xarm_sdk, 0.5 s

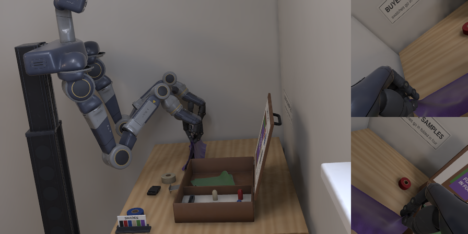R 481 -50 129, 0 1 -100, 99 -15 0, 0, tips 15 38 125, 25 48 125, 8 50 126, -10 41 57, -22 41 51. L 526 232 128, 0 0 -100, -100 10 0, 0, tips 16 -36 124, 26 -46 124, 3 -45 125, -12 -47 122, -28 -49 109. Base. Camera 374 -1828 696, 2 97 -25, 99 -5 -10
right.set_servo_cartesian([480.8, -49.6, 128.7, 179.9, -0.3, 81.3])
right.set_gripper_position(0)
right.move_thumb(14.8, 38.1, 125.0)
right.move_index(25.1, 47.9, 125.0)
right.move_middle(8.4, 50.4, 125.7)
right.move_ring(-9.6, 41.2, 56.6)
right.move_little(-21.7, 41.3, 51.4)
left.set_servo_cartesian([525.7, 231.7, 128.1, -180.0, 0.0, -95.7])
left.set_gripper_position(0)
left.move_thumb(15.8, -36.0, 123.9)
left.move_index(25.8, -46.2, 124.4)
left.move_middle(3.1, -45.4, 125.1)
left.move_ring(-12.3, -47.1, 121.8)
left.move_little(-27.7, -49.0, 109.5)
base.move(0.0, 0.0, 0.0)

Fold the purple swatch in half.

right.set_servo_cartesian([481.0, -49.9, 164.1, 180.0, -0.2, 81.3])
right.move_thumb(17.4, 61.6, 115.6)
right.move_index(20.8, 38.4, 120.3)
right.move_middle(5.5, 39.7, 119.9)
right.move_ring(-10.6, 42.7, 55.7)
right.move_little(-21.4, 41.2, 51.2)
left.set_servo_cartesian([525.3, 231.9, 163.5, -180.1, -0.1, -95.8])
left.move_thumb(17.4, -54.9, 117.1)
left.move_index(20.1, -36.8, 120.2)
left.move_middle(4.3, -40.5, 122.5)
left.move_ring(-12.3, -47.4, 121.8)
left.move_little(-27.5, -49.4, 109.5)
base.move(-0.1, 0.1, 0.0)
